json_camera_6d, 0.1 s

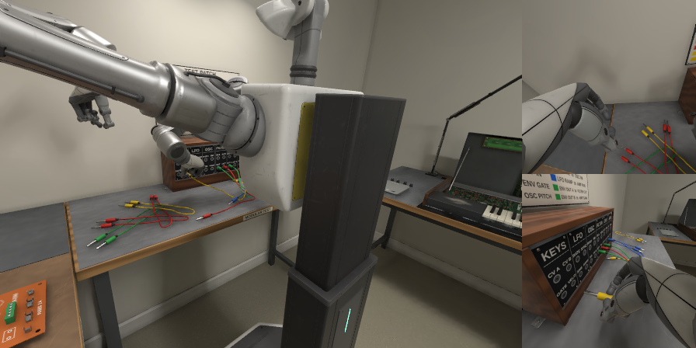R -312 9 1014, -38 66 65, 77 -17 62, 0, tips 18 39 122, 19 61 123, 7 48 68, -11 47 60. L -480 -142 706, 4 84 53, 93 16 -33, 5, tips 17 -35 122, 19 -66 123, 7 -47 80, -11 -43 71. Base. Camera 451, 6 -95 -32
{"right": {"position": [-0.312, 0.009, 1.014], "rotation": [-0.521, -0.728, 0.445, 0.765, -0.169, 0.621], "gripper": 0.000, "thumb": [0.018, 0.039, 0.122], "index": [0.019, 0.061, 0.123], "middle": [0.007, 0.048, 0.068], "ring": [-0.011, 0.047, 0.060]}, "left": {"position": [-0.480, -0.142, 0.706], "rotation": [0.364, -0.510, 0.779, 0.930, 0.163, -0.328], "gripper": 0.005, "thumb": [0.017, -0.035, 0.122], "index": [0.019, -0.066, 0.123], "middle": [0.007, -0.047, 0.080], "ring": [-0.011, -0.043, 0.071]}, "base": [0.000, 0.000, 0.000]}

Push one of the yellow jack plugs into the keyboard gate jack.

{"right": {"position": [-0.331, 0.019, 1.029], "rotation": [-0.521, -0.732, 0.438, 0.760, -0.164, 0.629], "gripper": 0.000, "thumb": [0.021, 0.067, 0.108], "index": [0.025, 0.036, 0.106], "middle": [0.007, 0.048, 0.068], "ring": [-0.011, 0.047, 0.060]}, "left": {"position": [-0.479, -0.142, 0.706], "rotation": [0.365, -0.509, 0.780, 0.930, 0.163, -0.329], "gripper": 0.005, "thumb": [0.018, -0.036, 0.122], "index": [0.019, -0.065, 0.123], "middle": [0.007, -0.047, 0.080], "ring": [-0.011, -0.043, 0.070]}, "base": [0.000, 0.000, 0.001]}
